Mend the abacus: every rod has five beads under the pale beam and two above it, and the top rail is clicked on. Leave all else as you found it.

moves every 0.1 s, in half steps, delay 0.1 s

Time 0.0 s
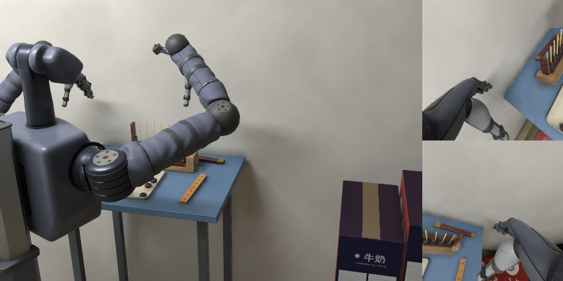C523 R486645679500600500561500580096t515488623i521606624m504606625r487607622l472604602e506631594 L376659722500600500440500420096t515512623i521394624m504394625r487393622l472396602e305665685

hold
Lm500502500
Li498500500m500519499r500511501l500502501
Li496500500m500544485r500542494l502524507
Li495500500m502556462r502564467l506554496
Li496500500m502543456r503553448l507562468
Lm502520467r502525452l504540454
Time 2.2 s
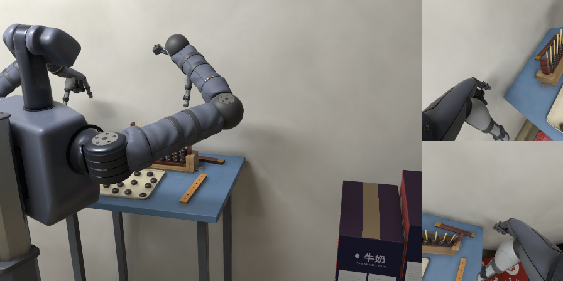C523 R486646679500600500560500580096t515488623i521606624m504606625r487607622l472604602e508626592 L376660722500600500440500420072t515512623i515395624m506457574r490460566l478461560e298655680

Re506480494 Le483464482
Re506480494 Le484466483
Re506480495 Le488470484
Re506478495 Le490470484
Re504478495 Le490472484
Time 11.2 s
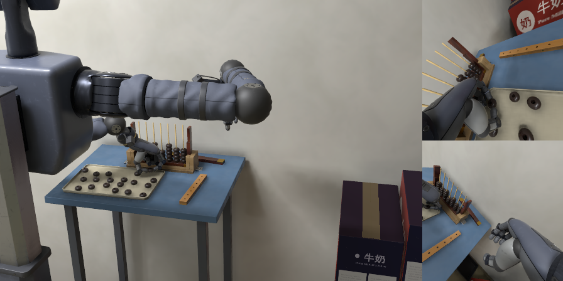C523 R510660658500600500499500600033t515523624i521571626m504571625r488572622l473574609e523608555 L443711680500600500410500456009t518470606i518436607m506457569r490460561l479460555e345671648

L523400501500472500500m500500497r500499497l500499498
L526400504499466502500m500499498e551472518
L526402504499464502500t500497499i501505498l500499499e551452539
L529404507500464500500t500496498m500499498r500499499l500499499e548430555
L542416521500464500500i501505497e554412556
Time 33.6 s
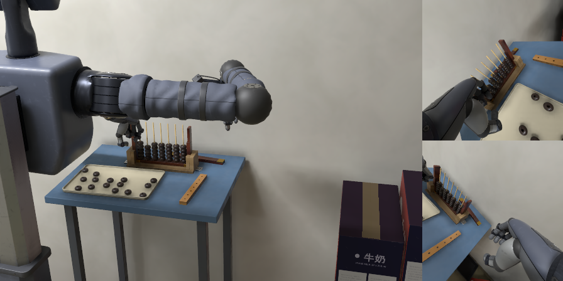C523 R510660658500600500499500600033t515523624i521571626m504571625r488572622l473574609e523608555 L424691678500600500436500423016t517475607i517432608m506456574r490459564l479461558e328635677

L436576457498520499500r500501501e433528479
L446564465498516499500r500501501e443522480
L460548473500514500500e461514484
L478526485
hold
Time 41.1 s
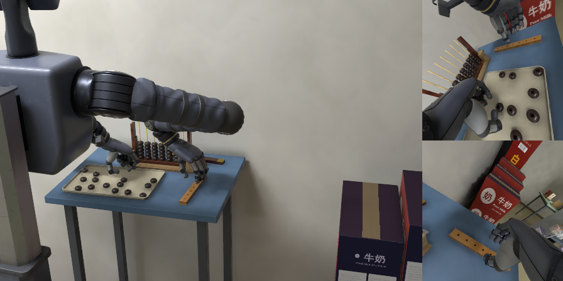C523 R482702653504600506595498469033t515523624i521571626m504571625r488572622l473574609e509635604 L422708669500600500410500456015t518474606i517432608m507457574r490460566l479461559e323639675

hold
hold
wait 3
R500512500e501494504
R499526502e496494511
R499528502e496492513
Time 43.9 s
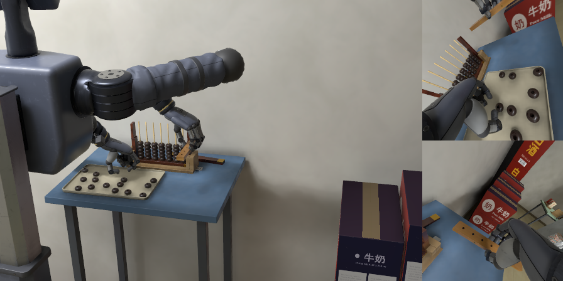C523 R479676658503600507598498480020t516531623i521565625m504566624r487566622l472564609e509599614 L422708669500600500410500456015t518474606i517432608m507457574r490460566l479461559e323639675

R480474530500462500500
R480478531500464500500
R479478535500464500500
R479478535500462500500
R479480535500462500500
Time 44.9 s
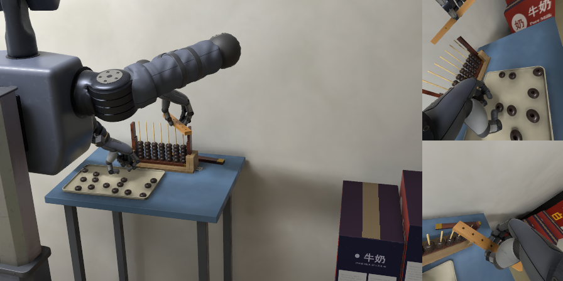C523 R467663677498600507586498551020t516531623i521565625m504566624r487566622l472564609e507590615 L422708669500600500410500456015t518474606i517432608m507457574r490460566l479461559e323639675

R478490537502464501500
R476492537502464501500
R476492537500464500500
R476494538500462500500
R476498538500462500500t499510497r500498499
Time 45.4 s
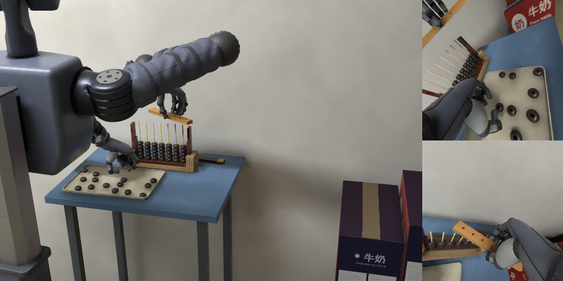C523 R461661686496600506566498575020t516531623i521565625m504566624r487566622l472564609e506589616 L422708669500600500410500456015t518474606i517432608m507457574r490460566l479461559e323639675

R476502537500464500500
R476502537501464503500
R476502537501464503500
R478500537502464501500
R483498528502472501500
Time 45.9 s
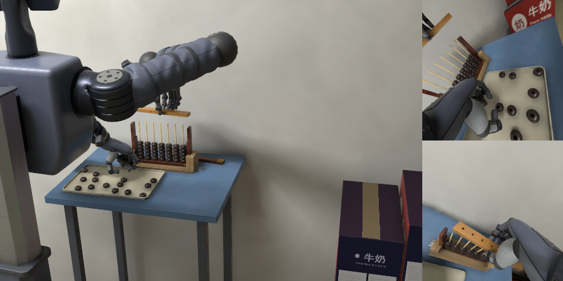C523 R454661697494600504536499593020t515531623i521565625m504566624r487566621l472564609e505591618 L422708669500600500410500456015t518474606i517432608m507457574r490460566l479461559e323639675

R492500512
R497500501500498500500
hold
hold
hold
hold
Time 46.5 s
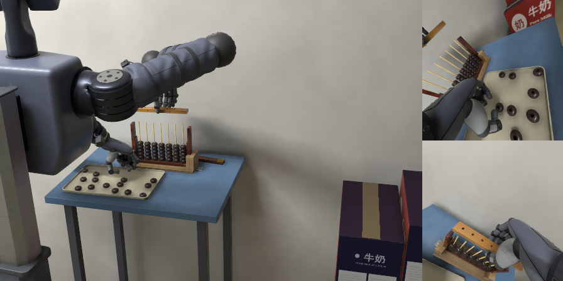C523 R452661700493600503524498597020t515531623i521565625m504566624r487566621l472564609e504591619 L422708669500600500410500456015t518474606i517432608m507457574r490460566l479461559e323639675

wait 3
R500516500500498500500
R498534499499498502500
R498542499500498500500
R500536500501500498500t500511497r501499500
R498528499499500497500
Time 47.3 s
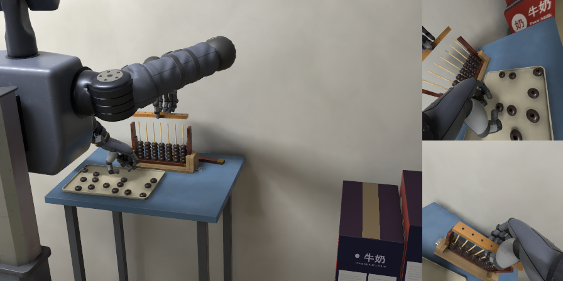C523 R452667700493600503523498597020t515531623i521565625m504566624r487566621l472564609e504594620 L422708669500600500410500456015t518474606i517432608m507457574r490460566l479461559e323639675

R498520499
R501518498
R501516498
R500510500
R497504501
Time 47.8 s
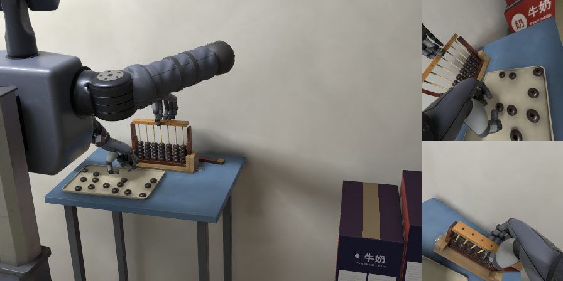C523 R452673700494600503523499597020t515531623i521565625m504566624r488566622l472564609e503598621 L422708669500600500410500456015t518474606i517432608m507457574r490460566l479461559e323639675

hold
R498500499
hold
hold
R500504500
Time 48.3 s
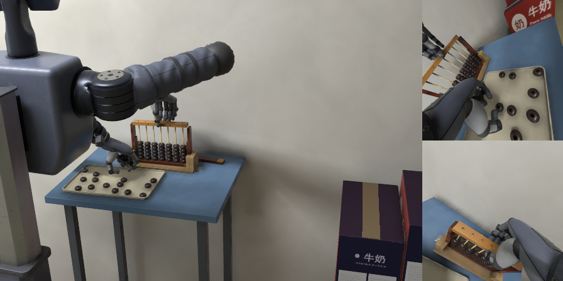C523 R451673700494600503523499597020t515531623i521565625m504566624r488566622l472564609e503598621 L422708669500600500410500456015t518474606i517432608m507457574r490460566l479461559e323639675

R500512500
R500522500501500503500
R503528499503500505500
R503534499503500505500
R503538499
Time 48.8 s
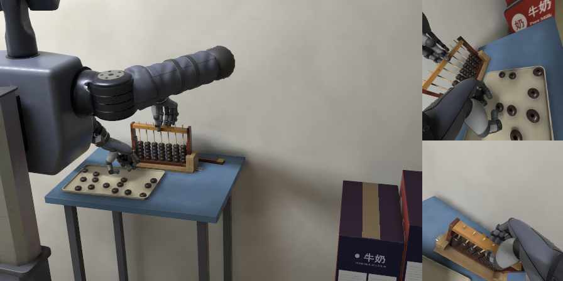C523 R452679700492600504523498597020t515531623i521565625m504566624r488566622l472564609e504601621 L422708669500600500410500456015t518474606i517432608m507457574r490460566l479461559e323639675

R500536500499500502500
R500530500t501511497m500497499
R500520500
R500510500
hold
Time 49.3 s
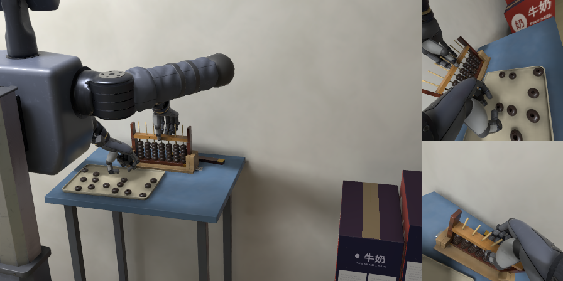C523 R452687700491600503523499597020t515531623i521565625m504566624r488566622l472564609e503606622 L422708669500600500410500456015t518474606i517432608m507457574r490460566l479461559e323639675

hold
Rt501508498i500494499m500498500
Rt500503500i500498500m500499500r500499500
Rt500499500i500501500m500501500r500501500l500501500
Rt500498500i500502500m500502500r500503500l500503500
Rt500497500i500504500m500504500r500504500l500504500
R500502500r500504500l500504500
Rt500497500m500501500r500504500l500505500
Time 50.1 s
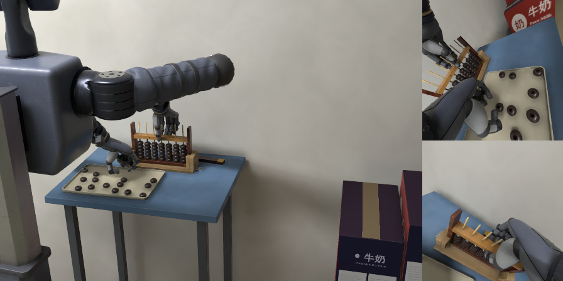C523 R452687700491600503523499597027t515527624i521569625m504569624r488570622l472567609e503607622 L422708669500600500410500456015t518474606i517432608m507457574r490460566l479461559e323639675

Rt500496500i500502500m500501500l500506500
Rm500501501l500505500
Rt500497501
R498494499m500501501
R498468499
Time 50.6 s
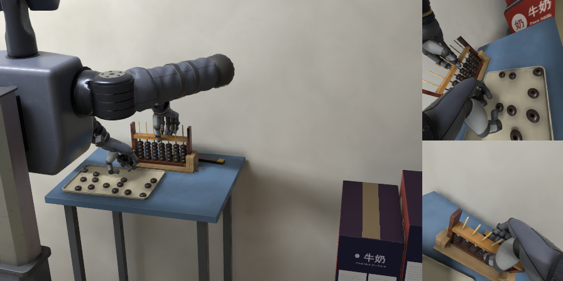C523 R452687700491600503523499597032t515523624i521571625m504571625r488572622l472573609e503607622 L422708669500600500410500456015t518474606i517432608m507457574r490460566l479461559e323639675

R500438500e507460492
R503412499e508446488
R506404495e510444482
R527420479500498500500e525454460
R555446458499494497500e540468437
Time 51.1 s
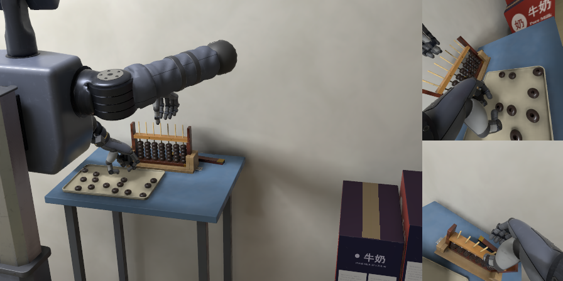C523 R454666699491600504522498597033t515523625i521571625m504571626r488572622l472573609e507594616 L422708669500600500410500456015t518474606i517432608m507457574r490460566l479461559e323639675

R575472446499492497500e550486419
R583488440499490497500e548496412
R585496436499490496500e543502407
R582496437497490495500
R582494439497490495500
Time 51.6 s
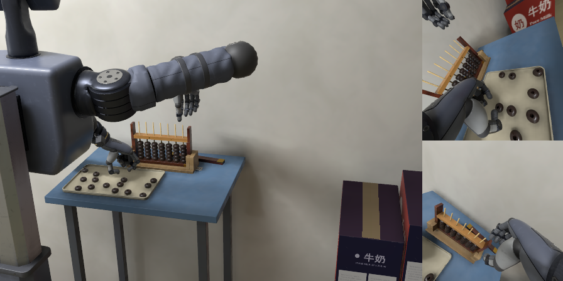C523 R474662684494600503515498599033t515523625i521571625m504571626r488572622l472573609e517592597 L422708669500600500410500456015t518474606i517432608m507457574r490460566l479461559e323639675

R583494440499490496500
R584496438499488496500
R584496438497488495500
R582496439497490495500
R579496441497490495500
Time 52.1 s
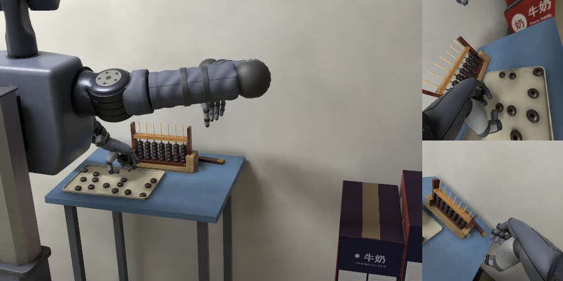C523 R496661668498600501505499600033t515523625i521571625m504571626r488572622l472573609e523597571 L422708669500600500410500456015t518474606i517432608m507457574r490460566l479461559e323639675

R567496452499492497500
R551496463499494497500
R527498481499496497500
hold
hold
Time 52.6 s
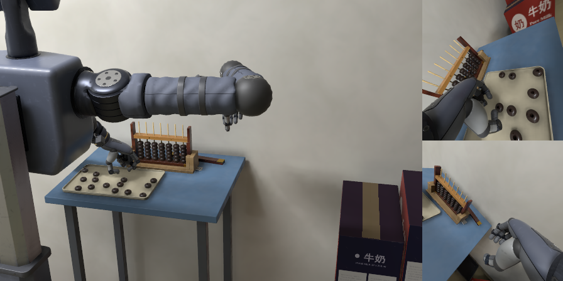C523 R510660658500600500499500600033t515523625i521571625m504571626r488572622l472573609e523603555 L422708669500600500410500456015t518474606i517432608m507457574r490460566l479461559e323639675

hold
L500526500
R501500498 L500550500
L498548499
L498530499502500501500
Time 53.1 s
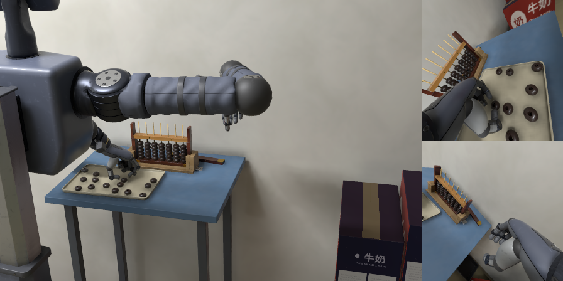C523 R510660658500600500499500600033t515523625i521571625m504571626r488572622l472573609e523602555 L422715669500600500410500456015t518474606i517432608m507457574r490460566l479461559e324642674

L500516500
L501506498
Li499499501
Lt500496501i500503501
Li500504501
Lt500495500
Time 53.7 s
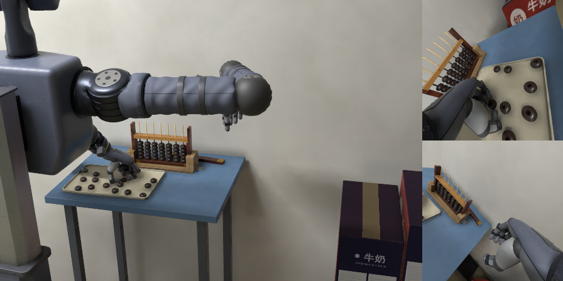C523 R510660658500600500499500600033t515523625i521571625m504571626r488572622l472573609e523603555 L422717669500600501410501456013t517473606i517434607m507457574r490460566l479461559e324644672

Li500504501
Lt500500499i500501499
Lt501497498i501504498m500500498r500499498l500500499
Lt501494497i501506497m500500497r500500497l500500497
Lm500500497
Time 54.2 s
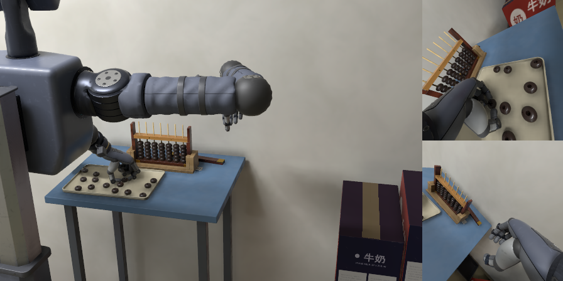C523 R510660658500600500499500600033t515523625i521571625m504571626r488572622l472573609e523603555 L422717669500600501410500456010t517471605i518436606m507457573r490460565l479461559e324644672

L498498499t500494498i501507498m500500497r500500497
L502470501m500500497r500500497l501499498
L511436505500498500500i501508498m500500497l501499498e507462519
L536420518500488500500t500494498m500500497r500500497l501499498
L560420529499476502500m500500497l500500498
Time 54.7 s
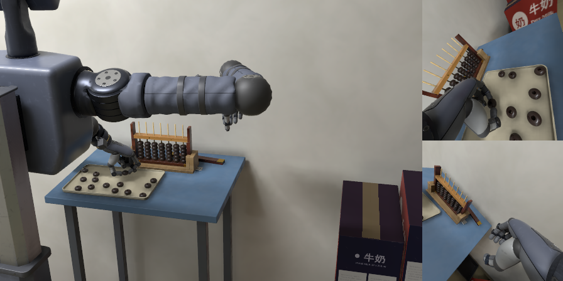C523 R510660658500600500499500600033t515523625i521571625m504571626r488572622l472573609e523602555 L424708670500600501411500454008t517470606i518437607m507457569r490460561l479460555e324640674

L575424536499470502500
L579426535500468500500t501494498m500500497r500499497l500500498
L577426534500466500500e587470504
L577424536500464500500e590464501
L576426538500464500500m500499498r499499499l500499499e592464493
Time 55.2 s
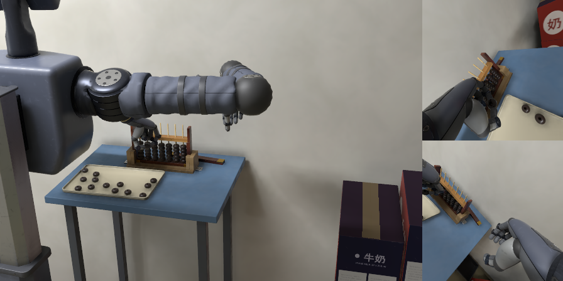C523 R510660658500600500499500600033t515523625i521571625m504571626r488572622l472573609e523602555 L444688680499600500428499431008t518470606i518437608m507457564r491459557l479460552e344633677

L578430539500466500500e593466485
L582440546503466499500e598466476
L583454551503466499500m500499499r500498499l500499499e600468466
L571472547502472501500e590474461
L553488539502478501500e573482462
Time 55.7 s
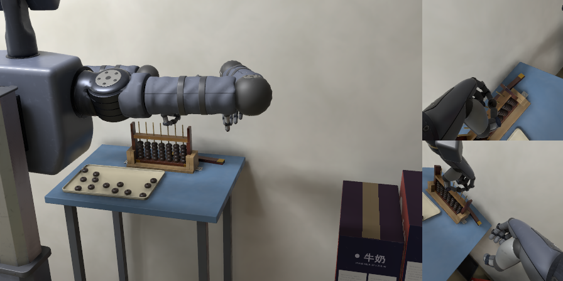C523 R510660658500600500499500600033t515523625i521571625m504571626r488572622l472573609e523602555 L466672692500600500454499411009t518470606i518437608m507455563r490458556l478458551e370624672

L528496523
L508500509
L497502503501500498500
hold
hold
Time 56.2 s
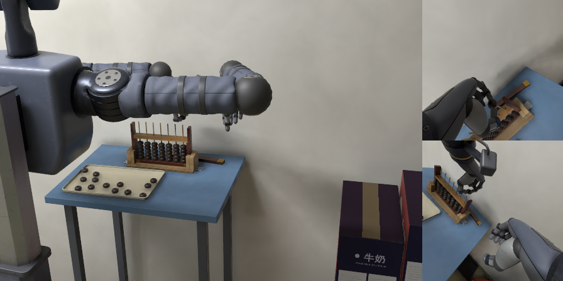C523 R510660658500600500499500600033t515523625i521571625m504571626r488572622l472573609e523602555 L471671696500600500460500408009t518470606i518437608m507455562r490457556l478458551e380621667

hold
hold
hold
hold
hold
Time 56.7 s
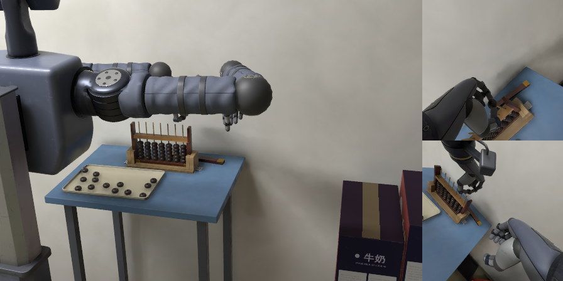C523 R510660658500600500499500600033t515523625i521571625m504571626r488572622l472573609e523602555 L471671696500600500460500408009t518470606i518437608m507455562r490457556l478458551e380622667

hold
L499514502
L498528506
L497530503
L497526501t500495498i501506497
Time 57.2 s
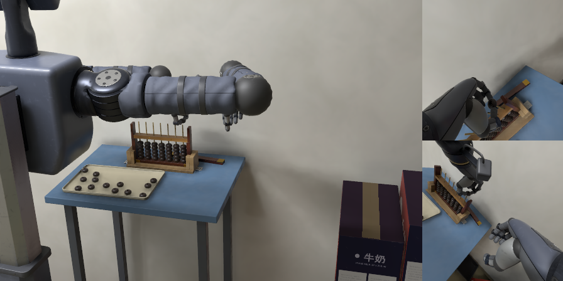C523 R510660658500600500499500600033t515523625i521571625m504571626r488572622l472573609e523602555 L471675697500600500460500408009t518470606i518437608m507455562r490457556l478458551e380623666

L500526500t500498499i500502499
L500524500t500501500i500499500
L500514500t500503500i500498500
L500500500t500504500i500497500
L500470500
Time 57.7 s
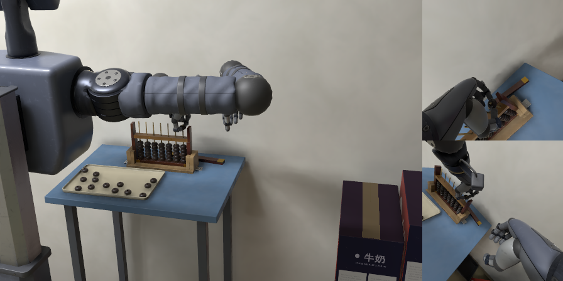C523 R510660658500600500499500600033t515523625i521571625m504571626r488572622l472573609e523602555 L471680697500600500460500408012t518472606i518435608m507455562r490457556l478458551e380626665

L493444496
L471454472500506500500i500499500m500501504r500501502l500501501e461480530
L445482447500510500500m500501506r500502506l501503503e436498539
L429516438500512500500r500502504l501502506e424520535
L424540441500514500500m500500506r500503504l500501504e425532527
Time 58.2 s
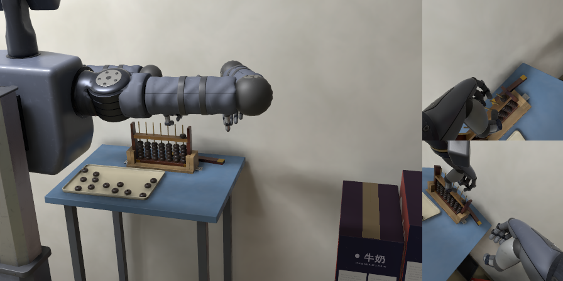C523 R510660658500600500499500600033t515523625i521571625m504571626r488572622l472573609e523602555 L461673688500600501455501411015t518474606i518432608m507456567r490459560l479460554e368625673

L424556447497516501500m500500506r500502504l500501502e427536519
L427562452497516501500l500500502e427536513
L427566452499514502500m500500503e431536508
L427566452499514502500r500500502l500500502
L426562454498516499500l500500502
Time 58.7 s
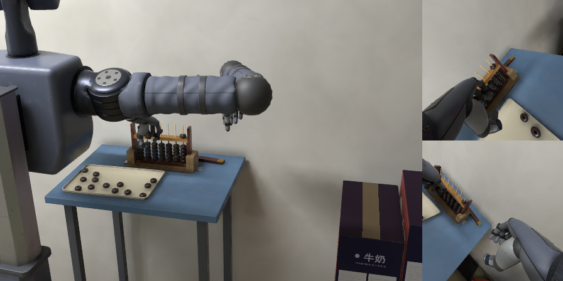C523 R510660658500600500499500600033t515523625i521571625m504571626r488572622l472573609e523602555 L443688675500600501444501417015t518474606i518432608m507456573r490461564l478460557e353632676

L428562455500516500500r500499501
L428562455500514500500r500499501
L430560455499514502500l501500501e438526491
L442550463499512502500e450516493
L458538472498508499500e463512493
